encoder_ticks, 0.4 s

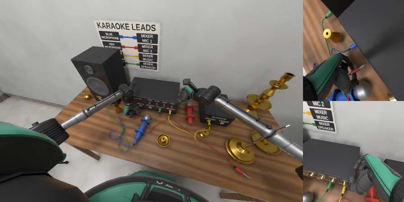R joints 51 38 -63 100 37 -51 76, 547 -27 148, 3 52 -85, 100 -8 -1, 14, tips 17 26 107, 17 68 108, 6 43 74, -10 40 66, -21 39 60. L joints 30 42 -41 95 49 -90 124, 454 205 32, 1 -61 -79, 2 -79 61, 3, tips 18 -34 106, 19 -58 108, 7 -45 63, -10 -43 56, -22 -42 51. Torso joints 320. Base. Head 14 45. Camera 103 20 594, 65 17 -74, 24 -97 -1
2625,2480,1329,3183,2466,1473,2908,14,17,26,107,17,68,108,6,43,74,-10,40,66,-21,39,60,2392,2523,1583,3126,2607,1019,3462,3,18,-34,106,19,-58,108,7,-45,63,-10,-43,56,-22,-42,51,320,0,0,2048,2207,2560

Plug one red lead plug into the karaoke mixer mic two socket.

2625,2480,1329,3183,2467,1473,2908,14,17,26,107,17,68,108,6,43,74,-10,40,66,-21,39,60,2398,2517,1581,3116,2604,1019,3457,0,19,-37,105,20,-53,106,7,-45,63,-10,-42,56,-21,-41,52,320,0,0,2048,2207,2560
